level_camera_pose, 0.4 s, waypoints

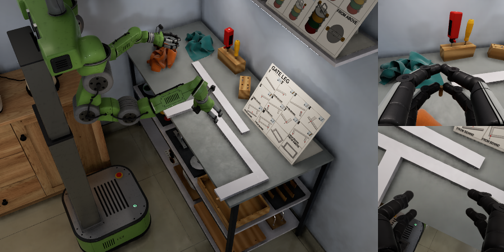R 81 1306 1303, 22 93 30, 80 0 -60, 90, tips 19 -53 146, 18 53 147, -18 53 147, -18 -53 147. L -80 1314 1908, 92 32 21, 22 0 -98, 0, tips 19 5 146, 18 -7 146, -18 -8 147, -18 11 147. Base. Camera 1463, -1 73 68, 100 1 0
R520826576522593530580500440090t500500500i500500500m500500500r500500500 L480828727592532521522500402000t500500500i500500500m500500500r500500500 B500500500

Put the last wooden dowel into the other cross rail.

R519826576523593530580500440090 L479828727592532521522500402000t500496498i500507497m500509496r500491497
